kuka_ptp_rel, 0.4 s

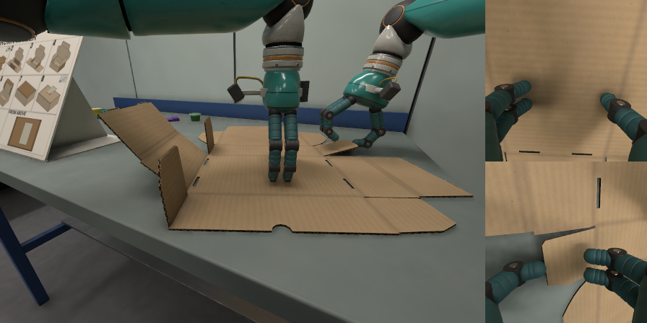R joints 93 47 -65 54 100 -83 -66, 636 -188 22, -2 30 -96, -1 96 30, 38, tips 0 -29 130, 12 26 131, -12 26 131. L joints 97 23 -63 70 78 -95 -113, 531 -34 19, -1 -1 -100, 100 3 -1, 80, tips 0 49 146, 12 -48 146, -12 -48 147. Torso joints 437. Base. Head 4 22. Camera 194 6 152, 92 6 -38, 6 -100 0

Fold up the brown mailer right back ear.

R: PTP_REL {A1 -0.56, A2 2.00, A3 3.57, A4 -0.20, A5 7.94, A6 0.59, A7 -2.61}
R: GRIP(34.2)
R: SET_thumb({thumb_x 0.0, thumb_y 2.2, thumb_z -0.5})
L: PTP_REL {A1 0.09, A2 0.07, A3 0.05, A4 0.11, A5 0.02, A6 -0.07, A7 0.05}
L: GRIP(79.2)
